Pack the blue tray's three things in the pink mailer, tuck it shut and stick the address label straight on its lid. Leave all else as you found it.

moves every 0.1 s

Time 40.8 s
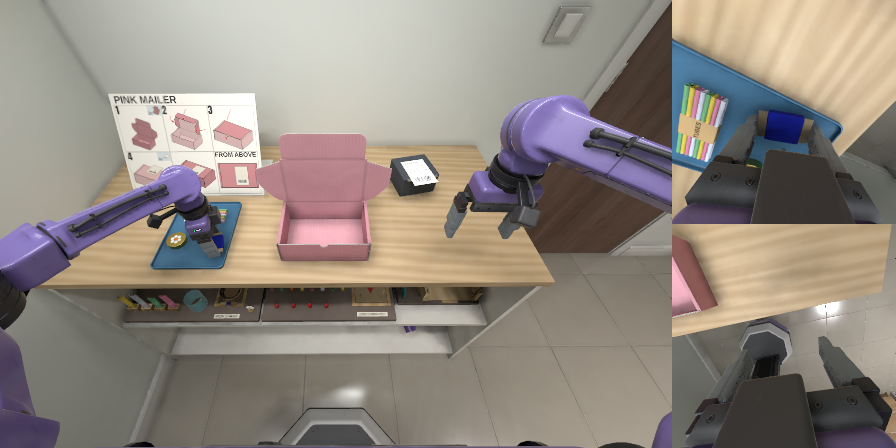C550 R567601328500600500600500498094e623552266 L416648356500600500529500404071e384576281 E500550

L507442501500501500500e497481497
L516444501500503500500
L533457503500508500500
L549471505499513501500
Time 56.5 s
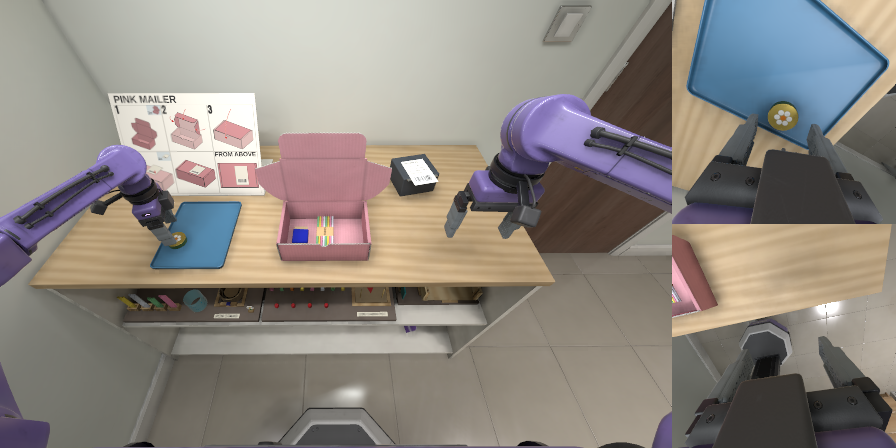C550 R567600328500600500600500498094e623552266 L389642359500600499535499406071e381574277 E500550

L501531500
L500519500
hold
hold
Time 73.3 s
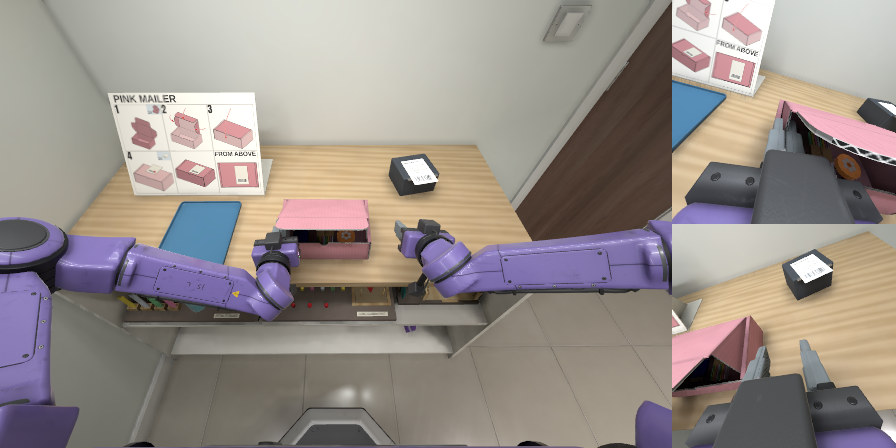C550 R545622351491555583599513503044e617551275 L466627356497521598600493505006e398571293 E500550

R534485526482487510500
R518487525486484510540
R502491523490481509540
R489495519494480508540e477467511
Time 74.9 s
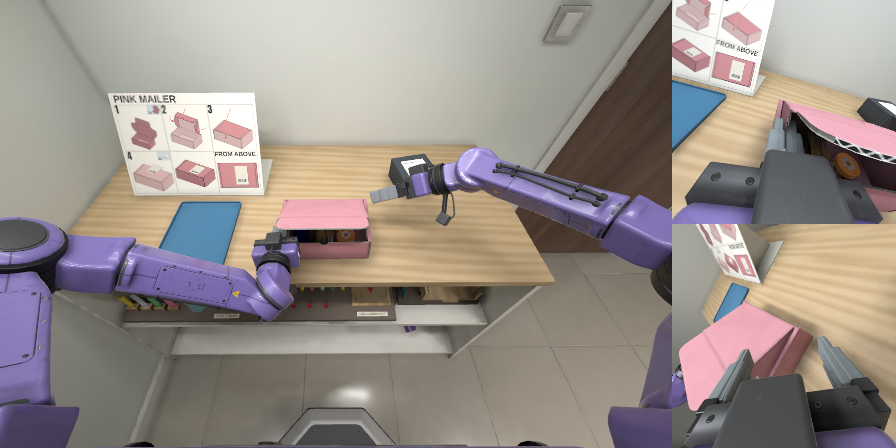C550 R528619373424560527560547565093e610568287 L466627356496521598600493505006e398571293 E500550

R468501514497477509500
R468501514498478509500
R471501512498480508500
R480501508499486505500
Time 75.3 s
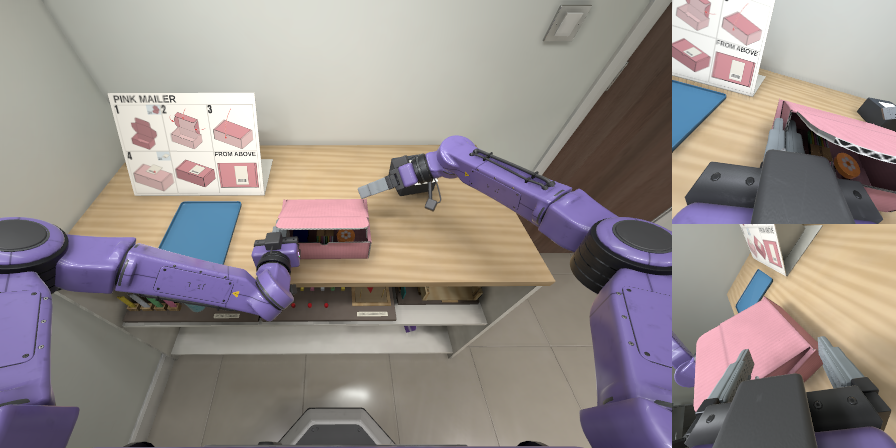C550 R518619377415552505537554576093e594575298 L466627356496521598600493505006e398571293 E500550

R490500504
R497500501500498501500 L500500500
hold
hold
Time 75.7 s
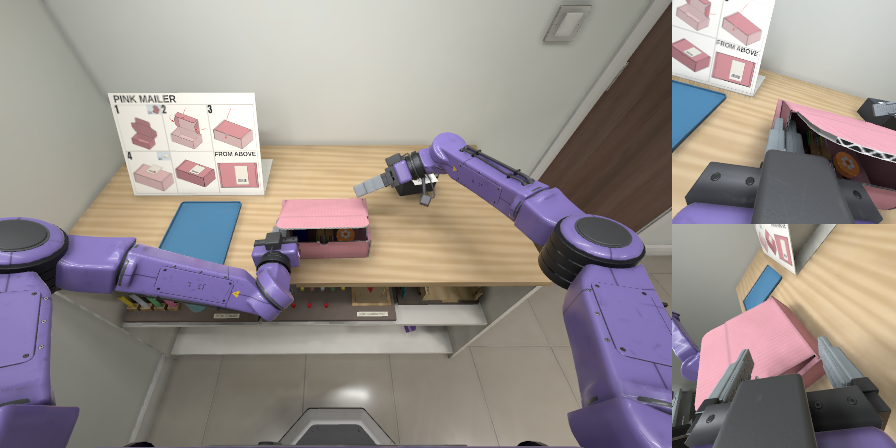C550 R515619378413550499531555578093e588577300 L466627356496521598600493505006e398571293 E500550

R485504502499500500500
R471509502
R466515500499499500500
R472519497499499500500
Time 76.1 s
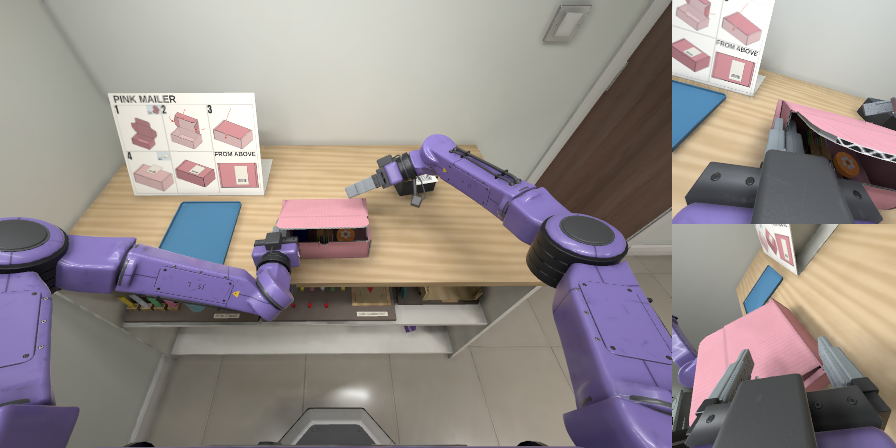C550 R509621379413550498530556577093e583579302 L466627356496521598600493505006e398571293 E500550

R484519495
R493516494 L500500500500500500538
R498510496
hold
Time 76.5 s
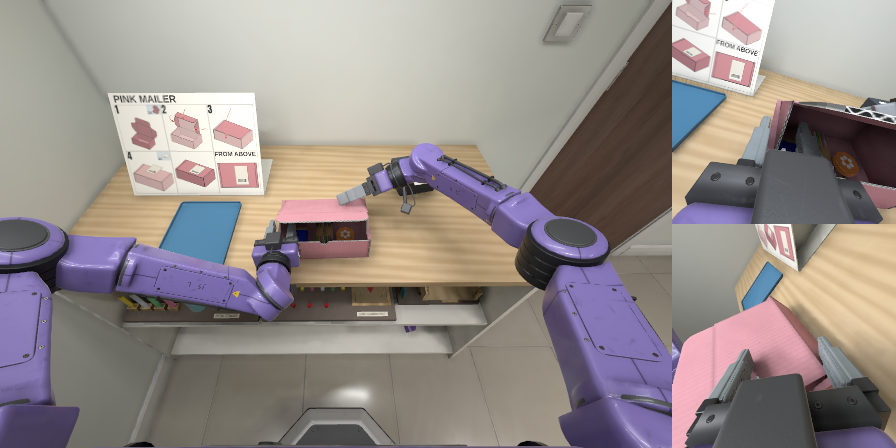C550 R505626377413550497530556577093e581581302 L466627356496521598600493505044e398571293 E500550

hold
L500499498
L501497486
L501494473
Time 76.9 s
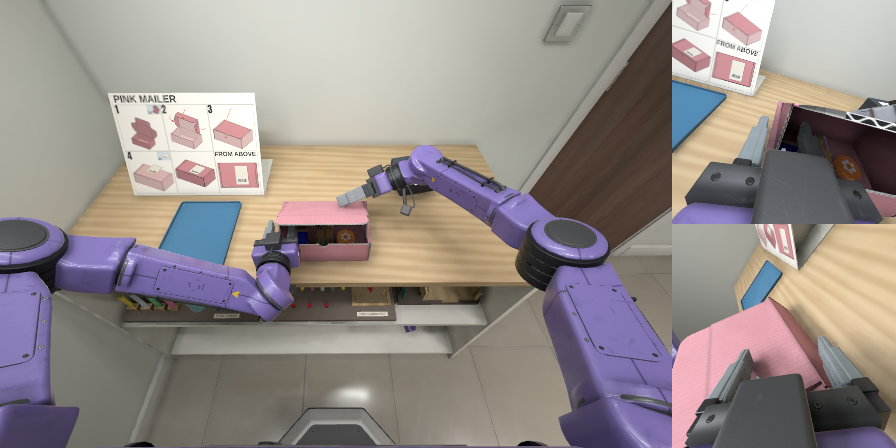C550 R505627377413550497530556577093e581581302 L466627355496521598600493505044e398571292 E500550

L502492463
L498492461499500500500
L482495470493500500500
L463500483486500499500
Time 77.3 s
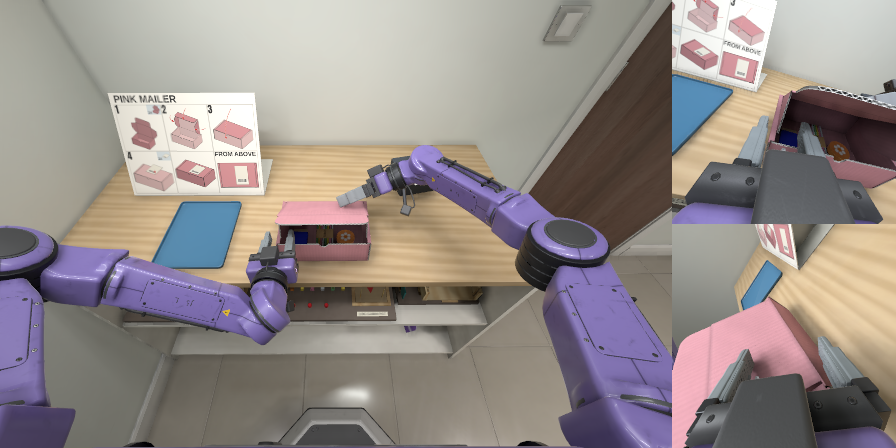C550 R505627377413550497530556577093e581581302 L466625344497523597600493505044e394572290 E500550

L451501495481500497500
L448500503479500493500
L455496510480501488500
L462491516482502484500
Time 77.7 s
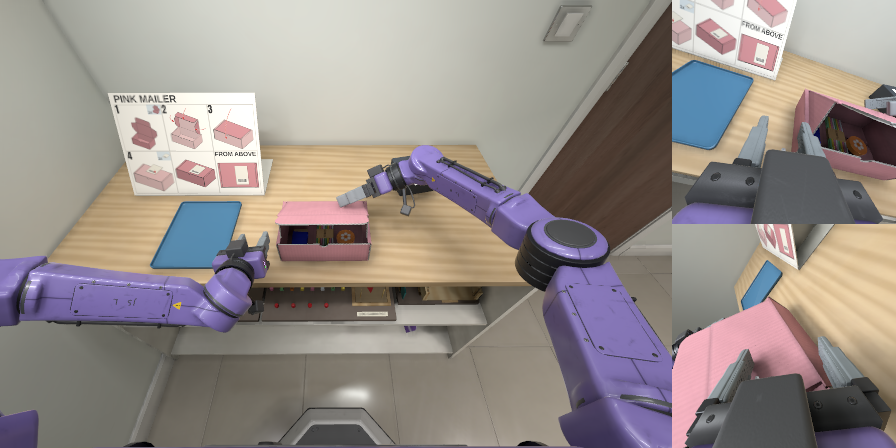C550 R505627377413550497530556577093e581581302 L450625344499543590599489507044e379563274 E500550

L468489520484503482500
L470488520484503481500
L474488518485503480500
L479488515485503480500
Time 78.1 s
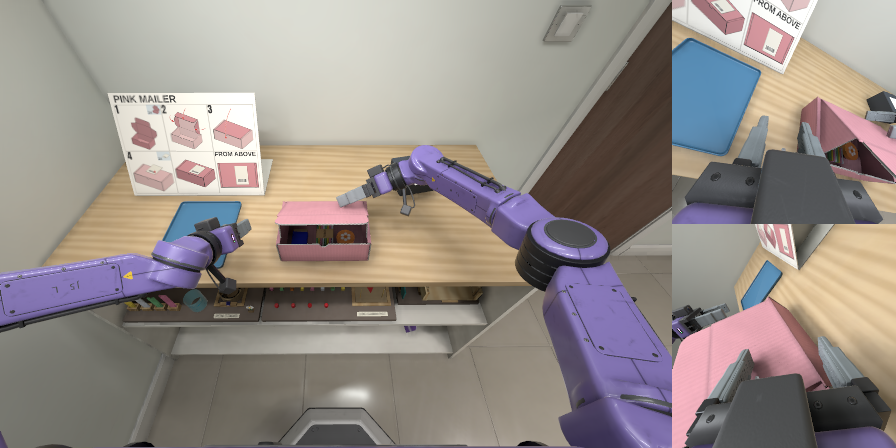C550 R505627377413550497530556577093e581581302 L440622350511558581595471508044e371562257 E500550

L487489511486504480500
L494491508486506480500
L501492503487507480500
L506494500488507479500
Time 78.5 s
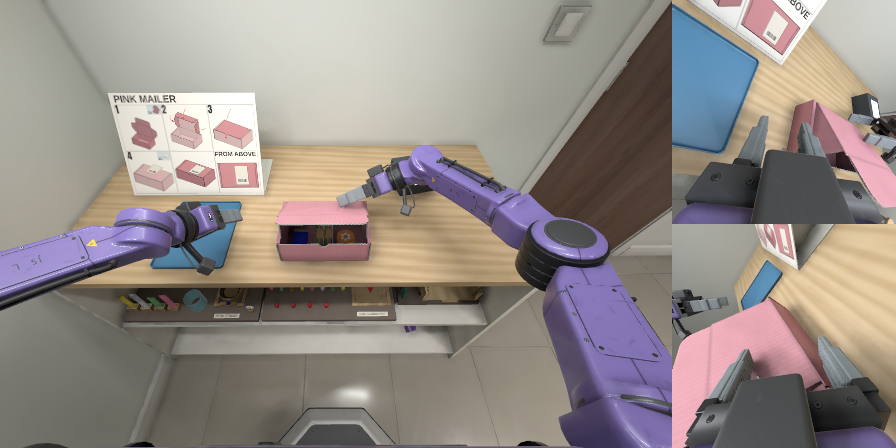C550 R505627377413550497530556577093e581581302 L437619353529566570587452509044e369562252 E500550

L510495496488507479500
L513495494488507479500
L515496493488507480500
L516496493487507480500
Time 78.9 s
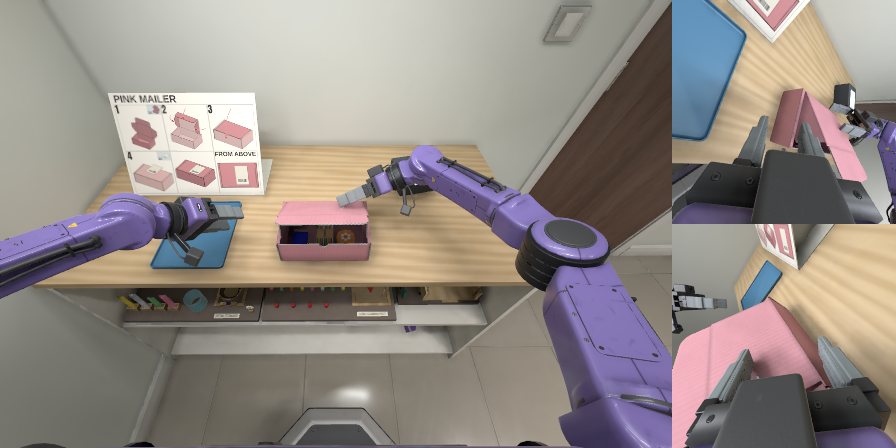C550 R505627377413550497530556577093e581581302 L440618351549565558575435511044e369562251 E500550

L516496492487508480500
L516494492487508479500
L515494492488508479500
L515493492488507479500
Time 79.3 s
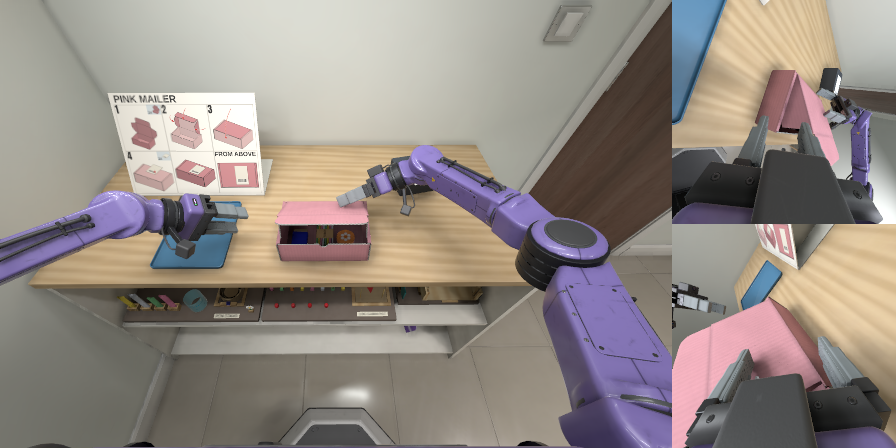C550 R505627377413550497530556577093e581581302 L445617349567560544560422516044e369564253 E500550

L514493492488507479500
L515493492488507479500
L514493493488508479500
L515493493487508479500
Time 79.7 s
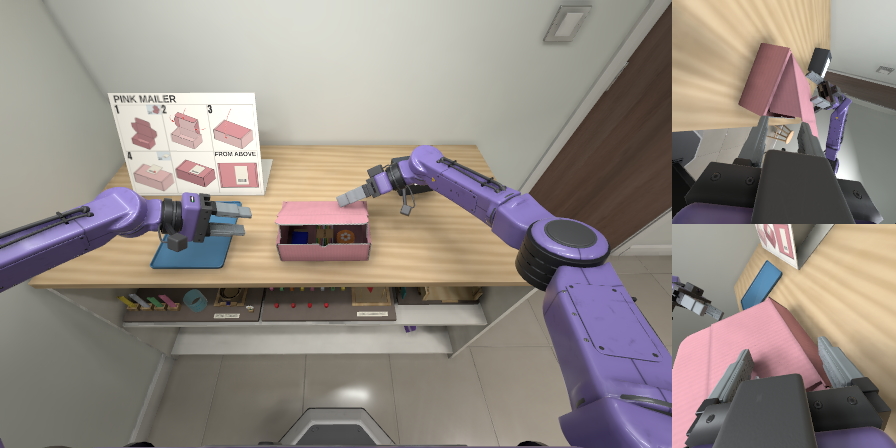C550 R505627377413550497530556577093e581581302 L450615346582548531543412523044e370566256 E500550

L514492493487508479500
L514492492487507480500
L513492492488507480500
L512492493488507480500
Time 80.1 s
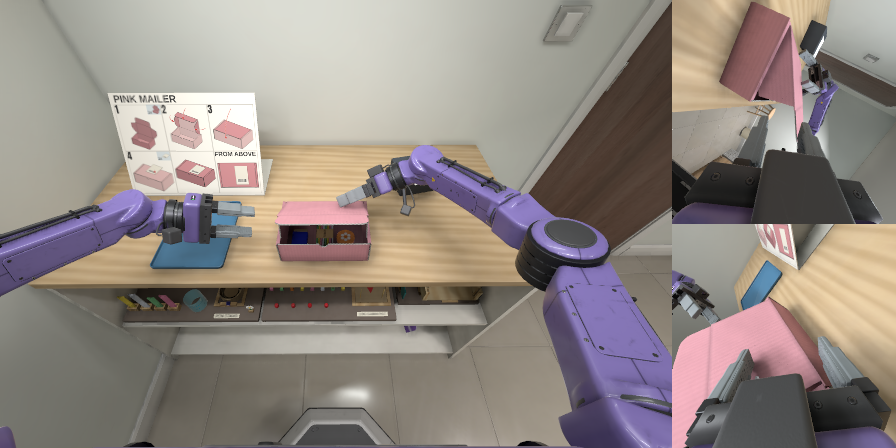C550 R505627377413550497530556577093e581581302 L454612344593532518525409533044e372567261 E500550

L512492493488507479500
L512492494488507479500
L512492493488507479500
L511492494488507481500
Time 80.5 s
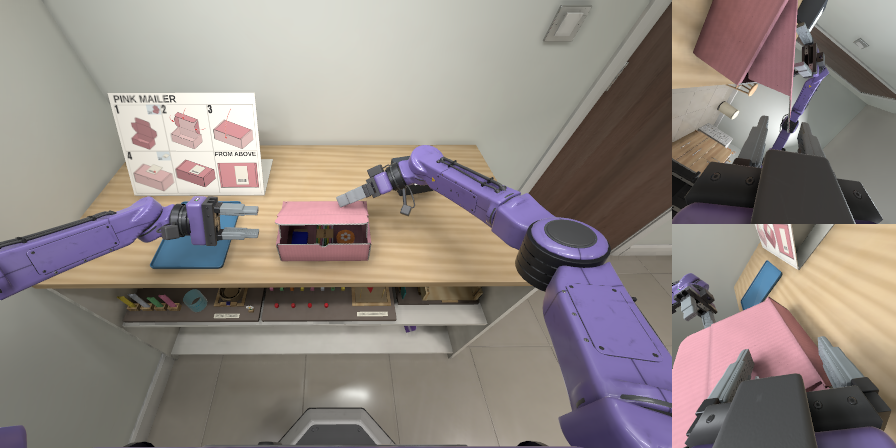C550 R505627377413550497530556577093e581581302 L458610342599512508507410544044e374570266 E500550

L507495496491505486500
L504497498
hold
hold
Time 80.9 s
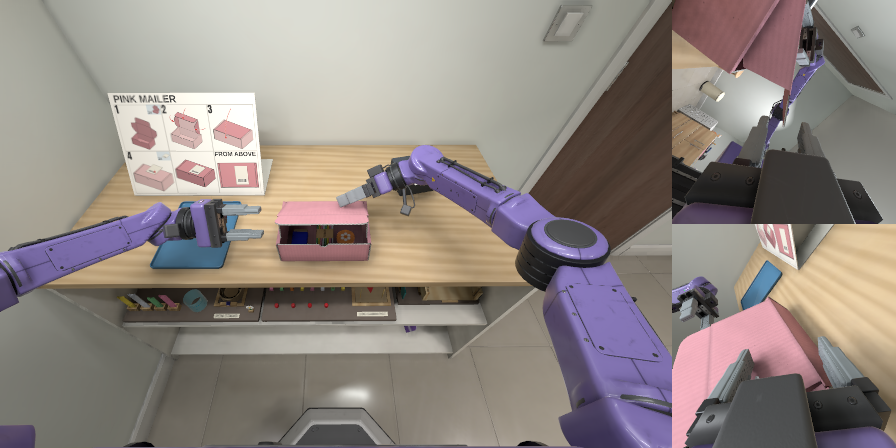C550 R505627377413550497530556577093e581581302 L460608341600500503499414550044e376572269 E500550

hold
hold
hold
L501500499
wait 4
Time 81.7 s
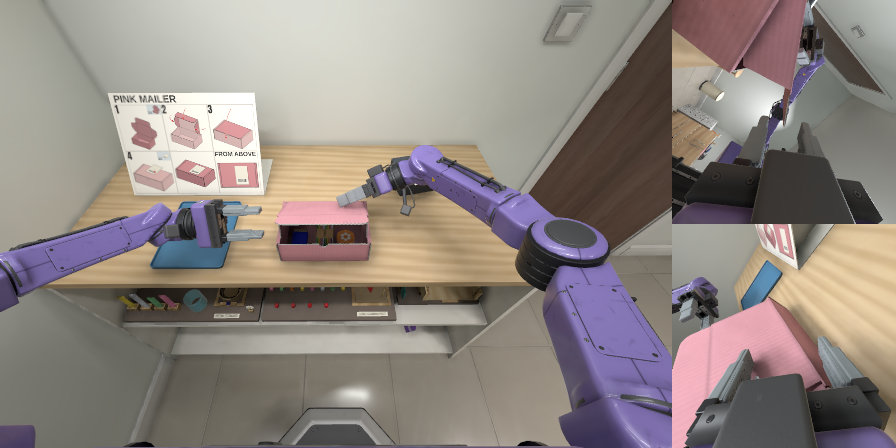C550 R505627377413550497530556577093e581581302 L460609341600500503499414550044e376572269 E500550

L512498500497501500500
L524495501494501500500e506502508
L535493501492502500500e509500515
L536493501492502500500e510500515
